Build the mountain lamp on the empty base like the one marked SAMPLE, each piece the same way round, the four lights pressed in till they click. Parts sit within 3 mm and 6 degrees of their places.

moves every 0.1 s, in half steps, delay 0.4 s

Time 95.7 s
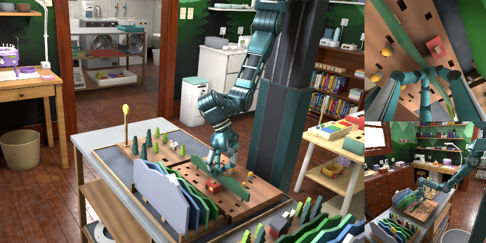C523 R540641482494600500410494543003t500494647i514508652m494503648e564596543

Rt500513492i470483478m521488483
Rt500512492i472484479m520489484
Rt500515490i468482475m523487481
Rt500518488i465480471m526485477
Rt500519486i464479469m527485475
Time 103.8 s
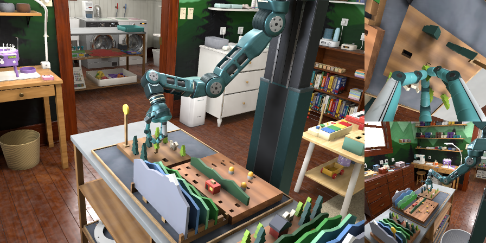C523 R485639530500600500442500581003t500496647i511506651m489507651e537590566

R557484406500498498500t500511494i470485477m530485476
R559484404i470485476m531485476
R561486404500498500500i470486476m531485476
R563486404500496500500t500510494i470486477m530486477
R565488406i471487479m529487479
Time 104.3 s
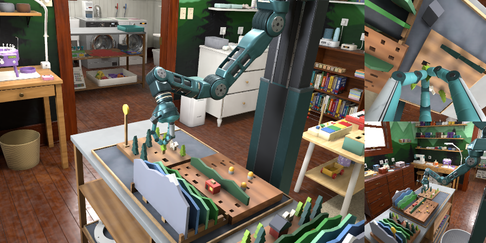C523 R496632510501600500442500581003t500496647i511506651m489507651e541589556

R565488406t500508495i472488480m528488480
R565488406498498498500i473488480m528488480
R567488408t500507496i472488480m528488480
R569490410498500500500i472489480m528488480
R569494412498500502500i472489480m528488480
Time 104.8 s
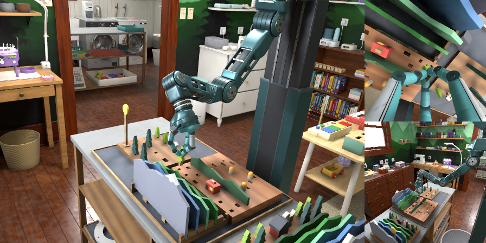C523 R513629484501600501440500580003t500496648i511506651m489507651e548587543

R567502418i472489480m528489480
R564510428498502502500t500507496i472489480m528489480
R556522446i472489480m528489480
R543532463498502502500i472489480m528489480
R527534479t500506496i472489480m528489480
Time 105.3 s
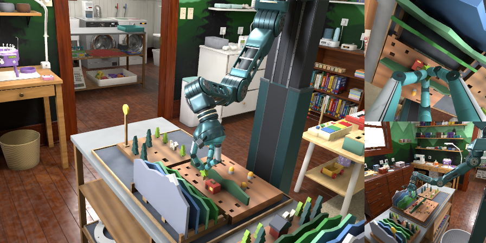C523 R529627462501600501440500580003t500496648i511506651m489507651e554582531

R514532490i472489480m528489480
R504522498t500506497i472489480m528489480
R500510502t500507497i471488479m529488479
Rt500508495i470488477m530488477
R500500500t500508496i470488478m530488478
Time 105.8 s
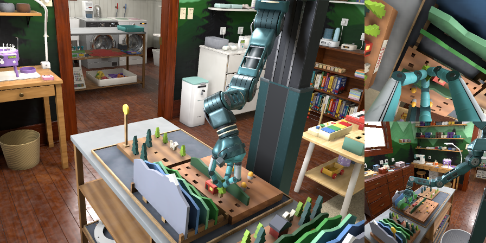C523 R541634451500600500441500581004t500495648i511506651m489507651e560579524

Rt500507496i472489480m528489480
R500502500500502498500t500506497i472490480m528489480
R498504500498502494500i472490481m528490481
R496508502496502494500t500505497i472490480m528490480
R498510502i472490480m528490480
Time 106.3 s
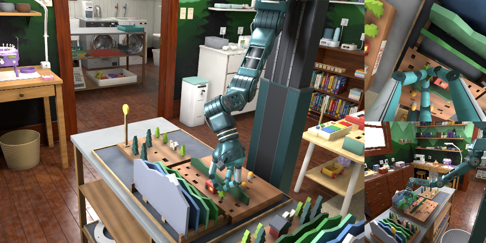C523 R542636451500600500441500581003t500495648i511506651m489507651e561579524

R500512502i472490481m528490481
R502512500i471489479m529489479
R500512500t500506497i470489478m530489478
R500510500i470489478m530489478
R500510500i471489479m529489479
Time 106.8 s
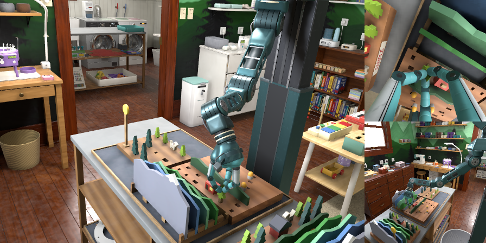C523 R541639451503600498442503581004t500495648i511506651m489507651e560579525

R500510500i471490479m529490479
R500508500t500505497i471490479m529490479
R500504500i471490479m529489479
R500504500i470489478m530489478
Rt500506497i469488476m532488476
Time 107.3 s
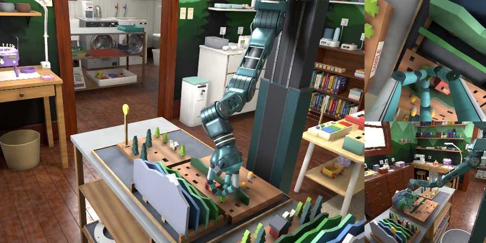C523 R541641451503600498442503581004t500495648i511506651m489507651e560579525

Rt500507497i468488476m532488476
R500500500i468488476m531488477
Ri469488477m531488477
Ri468488476m532488476
Ri468488476m532488476
Rt500505497i476489483m524489483
Rt500502499i491497495m509497495
Rt500499500i501500500m499500500
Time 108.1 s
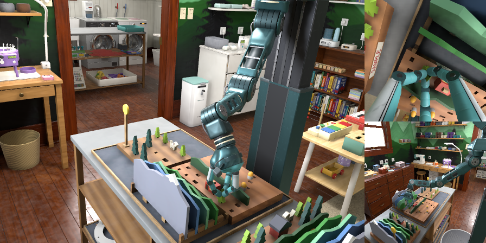C523 R541642451503600498442503581003t500495648i511506651m489506651e560579525

hold
Rt500498500i501501500m499501500
Rt500497500i501501499m499501499
Rt500491501i505503500m495503500
Rt500487502i508505500m492504500
Rt500488503i507504501m494503501
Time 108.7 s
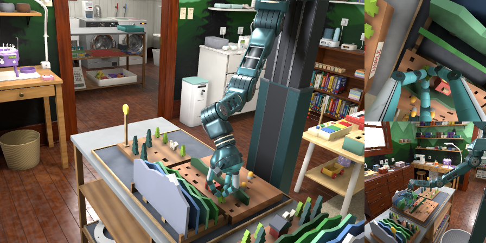C523 R541642451503600498442503581008t500494648i513507652m486508652e560579525

Ri503502501m498501501
R500498500t500496502
R500486500
R500474500
R494472502500504502500
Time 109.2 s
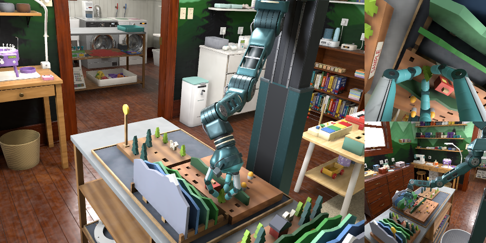C523 R541642451503600498442503581028t500480651i520512652m480512652e560579525

R486478504500508502500
R470482507498514506500
R456484510494522508500
R441486516492530512500
R431488522490536514500
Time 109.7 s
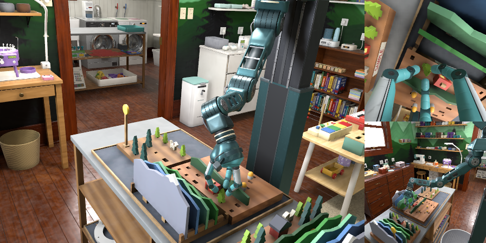C523 R540637451502600498444503583029t500478652i520512652m481511653e560580526

R431490522488538514500
R435494520488536514500
R445500514490530512500
R458506513492524508500
R470512509494516506500
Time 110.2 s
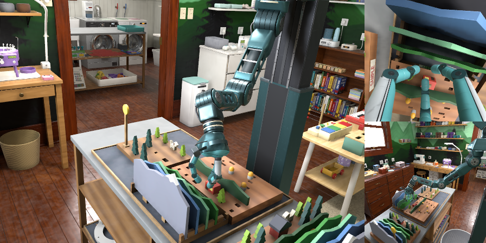C523 R524633455490599490469506595029t500478652i520512652m481511653e559587533

R482516507496510506500
R492512504
R498504500
hold
hold
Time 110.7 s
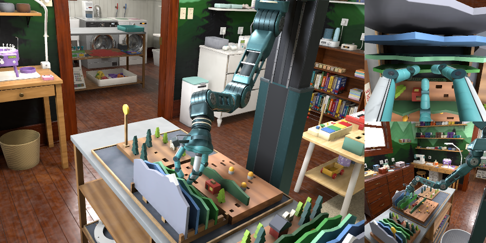C523 R513635459481597486488512599029t500478652i520512652m481511653e559590538

R500508500
R500518500500500498500
R500524500
R500524500
R500522500
R500516500
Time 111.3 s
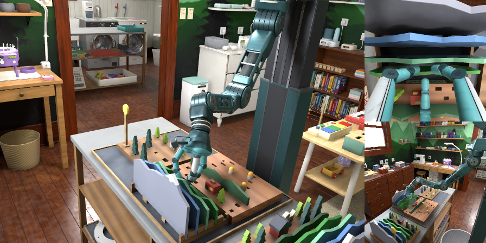C523 R513636458480597486489512599029t500478652i520512652m481511653e559590538

R500508500
R500504500
hold
hold
hold
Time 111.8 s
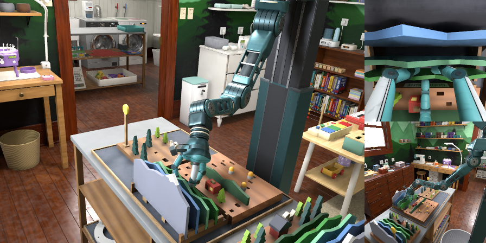C523 R513642458481597486489512599029t500478652i520512652m481511653e559590538

Rt500505500i496497500m505497500
Rt500511500i491495500m509495500
Rt500503499i495497498m505497498
Rt500514493i482490490m518489489
Rt500524485i471483477m531482476
Rt500529481i466480470m537479468
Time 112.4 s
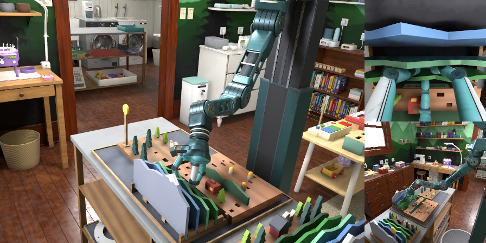C523 R513642458481597486489512599024t500480652i518511652m483510653e559591538

Rt500523484i471483474m537478467
hold
hold
R500484498
R500470498
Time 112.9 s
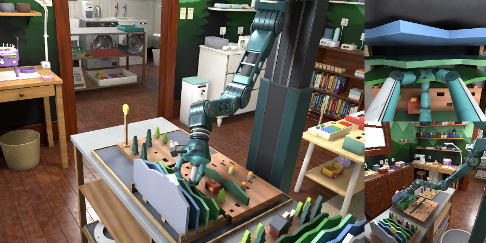C523 R513643459481597487489511599003t500493648i506503647m486508651e559591538

R500462500
R504464504500500500500
R512462508500500496500i474485476
R524460513500500494500
R541458517502502490500
R557454522504504486500t500519486
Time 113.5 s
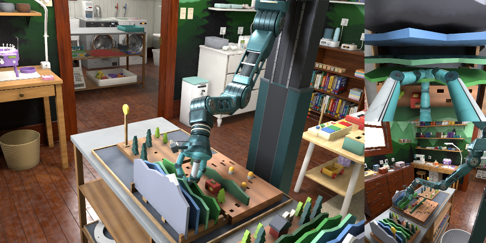C523 R514637458482597487488511599003t500494647i505503647m486508651e559590538

R567454530507502484500
R571458540511502484500
R570468552514500486500
R566478560514500488500
R558496556514498488500
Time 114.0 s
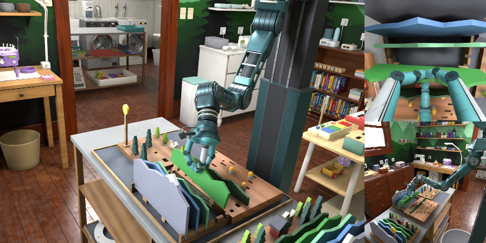C523 R524626463489599488491511599002t500494647i505503647m486508652e562593539

R546510548512498490500
R535526539510498490500
R523538531506498492500
R513546520504498494500
R506548512
